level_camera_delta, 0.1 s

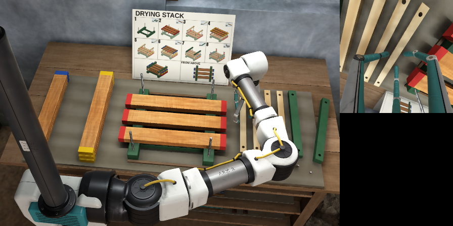R 270 1256 908, 0 100 0, -100 0 10, 50, tips 0 -32 200, 27 16 200, -27 15 200. Base. Camera 1302, -1 81 59, 100 1 0

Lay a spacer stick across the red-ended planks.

R500514501500500500501t500500500i500500500m500500500
